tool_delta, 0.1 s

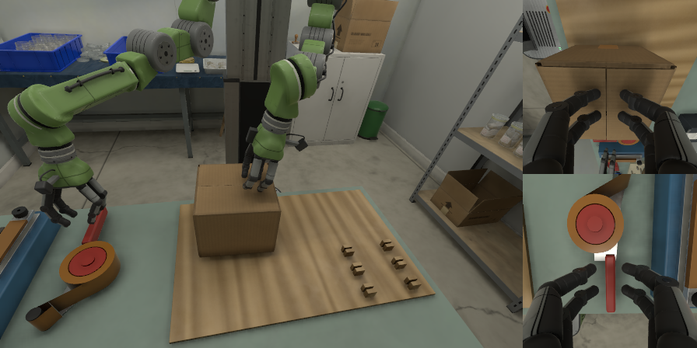R -399 480 405, 4 98 -20, -98 0 -20, 35, tips 18 -26 146, 18 25 146, -18 25 146, -18 -25 146. L 7 395 471, -25 97 -3, 13 0 -99, 26, tips 18 21 147, 18 -21 147, -18 -21 147, -18 21 147. Base. Camera 1365, 4 62 78, 100 -7 0

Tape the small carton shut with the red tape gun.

R492500537500500499501t500500501i500501501m500501501r500499501 L500499502500500500499t500499499i500500500m500499500r500501500 B500500500
